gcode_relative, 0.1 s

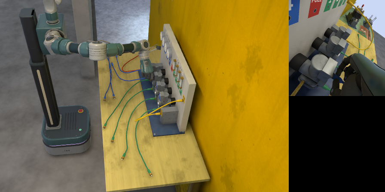R 649 -324 136, 13 1 -99, 6 -100 0, 0, tips 19 37 106, 19 58 108, 7 45 63, -11 43 56, -22 42 51. Base. Camera 348 -1707 1295, 14 72 -68, 99 -15 5

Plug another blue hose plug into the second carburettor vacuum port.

G91 G1 X0.0 Y0.0 Z0.0 A0.0 B0.0 C0.0 S2.9
M100 (thumb) 0.5 -2.6 0.4
M100 (index) -0.3 2.0 0.1
